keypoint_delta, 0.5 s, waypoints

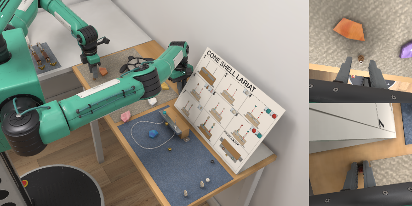R 137 1013 1112, 13 96 -23, -86 0 -51, 12. L -283 984 1210, 1 100 0, 50 0 -86, 36. Base. Camera 1025, 1 70 72, 100 -1 0

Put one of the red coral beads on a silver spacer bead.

R446410445505500519537500518 L500500500502500496498500504 B500500500
